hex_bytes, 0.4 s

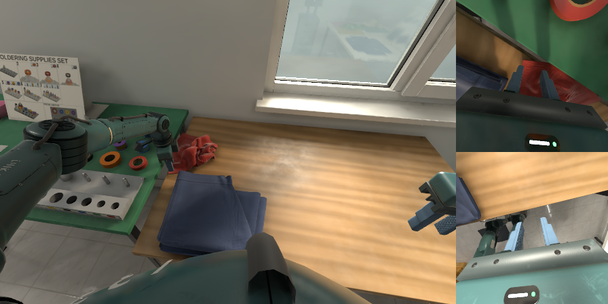R 371 353 156, 1 100 -1, 99 -1 -15, 36. L -228 598 512, 0 100 0, -20 0 98, 35. Base. Head 9 46. Camera 1395, 0 72 70, 100 0 0

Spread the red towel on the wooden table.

800800800800800800AD480A7F8898800800800AF1800800800800800
